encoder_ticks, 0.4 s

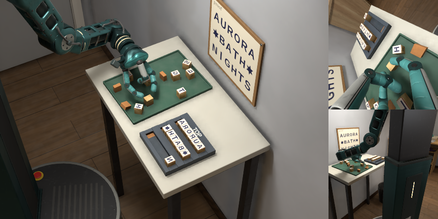R joints -48 12 56 -81 -107 -66, 408 53 66, 36 -66 -66, -32 58 -75, 39, tips 0 30 107, 23 13 153, -23 13 153. Torso joints 791. Base. Camera 391 -1190 1357, 4 67 -74, 100 -8 -2
1504,2183,2680,1127,828,1299,39,0,30,107,23,13,153,-23,13,153,791,0,0,2048

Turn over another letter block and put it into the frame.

1507,2181,2680,1135,835,1302,39,0,30,107,23,14,153,-23,14,153,791,0,0,2048
